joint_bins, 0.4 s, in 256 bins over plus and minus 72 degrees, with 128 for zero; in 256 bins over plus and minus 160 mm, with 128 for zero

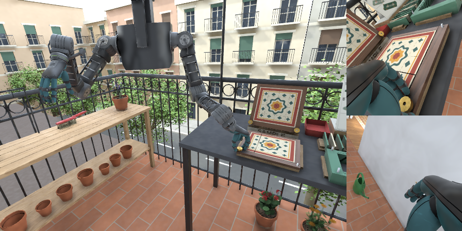R joints 33 26 -14 116 25 -104 23, 556 -243 375, 0 0 -100, 100 0 0, 96, tips 15 -12 123, 21 106 124, 4 106 125, -13 107 122. L joints 8 12 13 82 -27 -97 95, 426 517 41, 0 0 -100, 38 -93 0, 34, tips 16 -23 124, 24 -71 125, 6 -72 125, -10 -40 66. Torso joints 487. Base. Camera 1209 273 533, -93 -10 -36, -8 99 -6

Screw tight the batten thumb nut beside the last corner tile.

128 128 128 128 128 128 128 255 128 128 128 128 128 128 128 128 128 128 128 128 127 128 128 129 128 128 127 33 127 119 128 128 138 128 128 138 128 128 128 128 128 128 128 128
